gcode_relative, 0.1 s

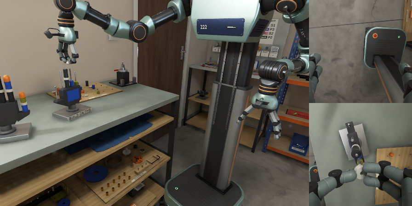R 656 -366 1083, 2 -9 -100, 16 -98 9, 9, tips 0 -14 129, 12 12 131, -12 11 130. L 151 262 876, 0 0 -100, 0 -100 0, 126, tips 0 75 145, 12 -74 147, -12 -74 147. Base. Camera 924 481 1226, -63 -69 -36, -75 66 4

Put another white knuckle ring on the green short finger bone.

T1 G91 G1 X-2.8 Y-1.1 Z-1.0 A-3.5 B-0.4 C-0.5 S0.0
